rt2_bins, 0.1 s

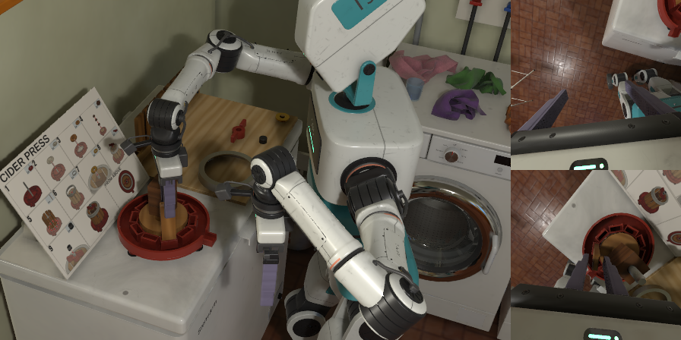R 473 43 165, 0 0 -100, 23 -97 0, 32. L 270 340 259, 0 0 -100, 0 -100 0, 128. Base. Camera 377 1271 1243, -6 -78 -62, -100 5 5

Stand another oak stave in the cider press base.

0 128 128 130 128 128 128 192 128 128 128 128 128 128 0 128 128 128
